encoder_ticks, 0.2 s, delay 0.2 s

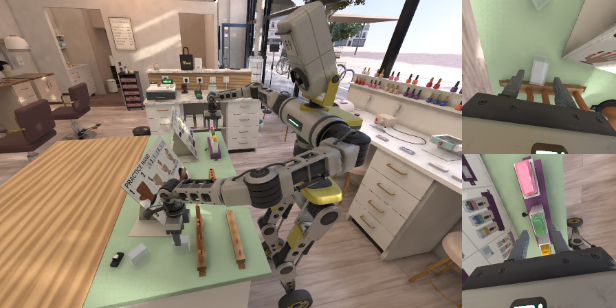R joints 113 86 -125 74 -85 79 -103, 358 -605 171, 0 0 -100, -100 1 0, 42. L joints 81 17 -104 50 95 -72 25, 576 154 84, 0 0 -100, -15 -99 0, 58. Torso joints 456. Base. Camera 496 637 696, -18 -84 -51, -98 20 2
3332,3030,628,2885,1078,2945,878,42,2973,2236,860,2612,3126,1232,2330,58,456,0,0,2048

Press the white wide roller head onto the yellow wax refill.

3336,3083,668,3099,1014,2979,1091,45,2973,2236,860,2612,3126,1232,2330,58,456,0,0,2048
